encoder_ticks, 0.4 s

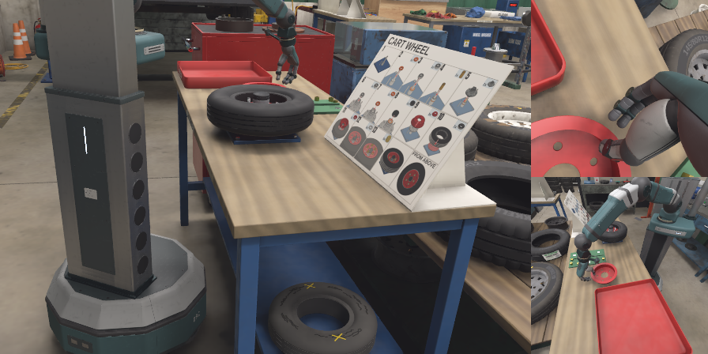R joints 33 67 58 43 0, 619 -338 859, -36 23 -90, 76 -49 -43, 26, tips 15 26 124, 24 67 125, 7 68 125. Torso joints 684. Base. Camera -1268 -971 1261, 87 31 -39, 36 -93 5
2418,2805,2711,2543,2049,26,15,26,124,24,67,125,7,68,125,684,0,0,2048

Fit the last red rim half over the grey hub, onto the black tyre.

2419,2818,2756,2482,2048,26,15,26,124,24,67,125,7,68,125,684,0,0,2048
